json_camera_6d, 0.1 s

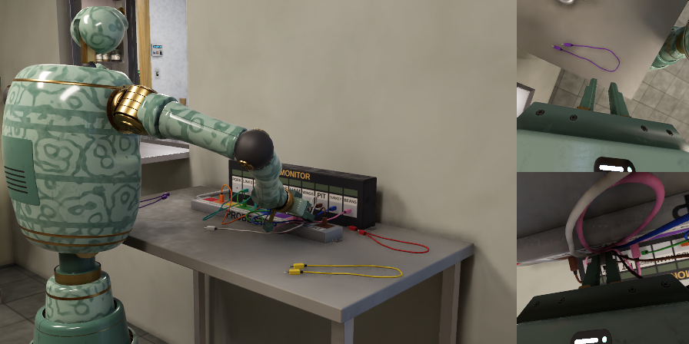R 149 134 1743, 60 38 71, -72 -14 68, 11. L -515 -142 2086, 26 97 2, -51 15 -85, 23. Base. Camera 1311, 0 -98 -18
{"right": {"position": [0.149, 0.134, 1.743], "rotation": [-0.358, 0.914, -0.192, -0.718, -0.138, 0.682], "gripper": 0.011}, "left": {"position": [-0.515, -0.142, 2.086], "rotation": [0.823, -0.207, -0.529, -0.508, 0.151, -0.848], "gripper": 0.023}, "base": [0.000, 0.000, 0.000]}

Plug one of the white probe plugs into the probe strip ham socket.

{"right": {"position": [0.148, 0.138, 1.744], "rotation": [-0.366, 0.902, -0.229, -0.721, -0.119, 0.683], "gripper": 0.000}, "left": {"position": [-0.513, -0.142, 2.087], "rotation": [0.823, -0.205, -0.529, -0.508, 0.150, -0.848], "gripper": 0.023}, "base": [0.000, 0.000, 0.000]}
